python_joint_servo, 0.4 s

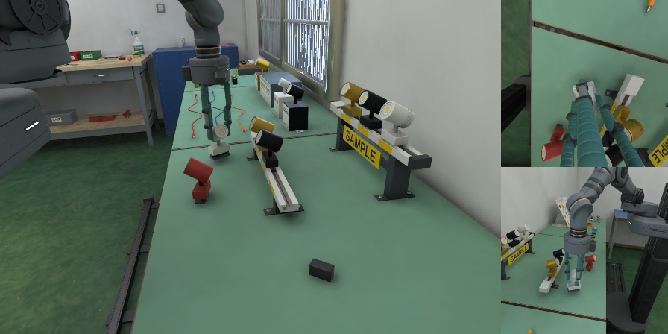R joints -40 -20 61 71 -15 57 -102, 413 502 87, -1 -1 -100, 55 83 -1, 47. Torso joints 844. Camera 411 -356 382, 10 90 -44, 99 -13 -5
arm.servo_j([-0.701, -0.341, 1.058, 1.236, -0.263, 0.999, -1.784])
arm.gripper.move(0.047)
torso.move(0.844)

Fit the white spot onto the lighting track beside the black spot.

arm.servo_j([-0.633, -0.314, 0.850, 1.591, -0.217, 0.823, -1.557])
arm.gripper.move(0.038)
